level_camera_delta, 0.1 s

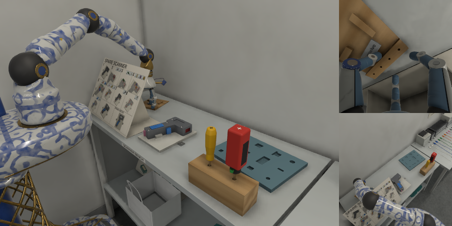R -141 476 1163, -6 99 -15, -31 -16 -94, 71, tips 0 -43 146, 38 22 147, -38 22 147. Base. Camera 1303, -2 42 91, 100 5 0

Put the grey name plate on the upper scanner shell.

R502501505500500500501t500499500i500500500m500500500 B500500500
